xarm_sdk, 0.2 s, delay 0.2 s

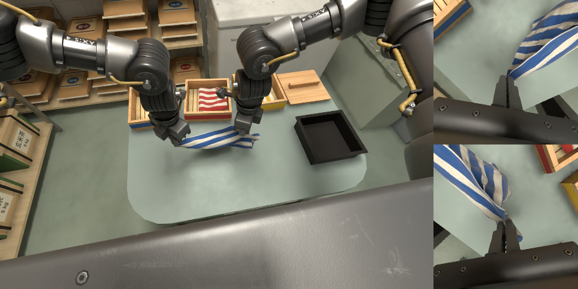R 455 -162 134, 0 0 -100, 88 -47 0, 4. L 456 58 135, 0 0 -100, -72 -69 0, 2. Camera 115 -12 687, 48 -9 -87, -18 -98 0
right.set_servo_cartesian([455.2, -161.9, 134.2, -179.9, 0.1, 61.8])
right.set_gripper_position(29)
left.set_servo_cartesian([455.7, 58.4, 135.1, 179.9, 0.2, -46.2])
left.set_gripper_position(12)

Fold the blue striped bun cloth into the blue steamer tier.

right.set_servo_cartesian([460.4, -161.8, 103.5, -180.0, 0.1, 61.7])
right.set_gripper_position(0)
left.set_servo_cartesian([461.5, 58.5, 104.0, 179.9, 0.1, -46.1])
left.set_gripper_position(0)
